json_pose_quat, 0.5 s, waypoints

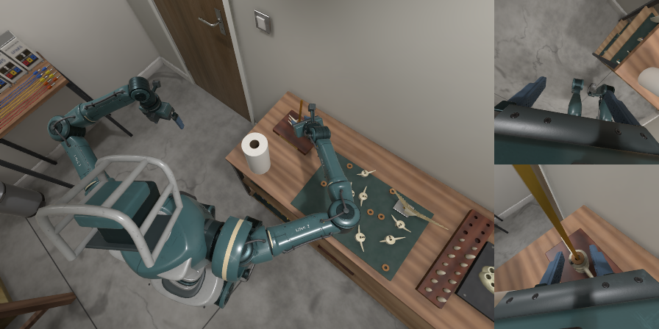R 626 -279 113, 61 44 -66, 59 -81 0, 49. L 418 214 252, 0 0 -100, 0 -100 0, 110. Base. Camera 63 -352 1032, 31 24 -92, 30 -94 -14
{"right": {"position": [0.626, -0.279, 0.113], "rotation": [0.128, -0.866, -0.283, -0.392], "gripper": 0.049}, "left": {"position": [0.418, 0.214, 0.252], "rotation": [0.000, 1.000, 0.000, 0.000], "gripper": 0.110}, "base": [0.000, 0.000, 0.000]}

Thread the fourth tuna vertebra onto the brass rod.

{"right": {"position": [0.616, -0.286, 0.131], "rotation": [0.130, -0.867, -0.282, -0.389]}}
